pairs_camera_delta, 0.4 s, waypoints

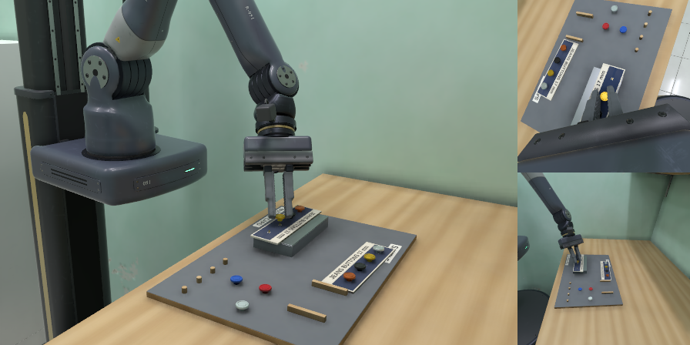R 35 61 822, 4 95 -30, -100 1 -8, 15. Camera 355, 2 -96 -29

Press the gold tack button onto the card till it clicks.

position x=+0 y=+2 z=-1 rotation rx=-0.1 ry=+0.0 rz=-0.1 grip=-15
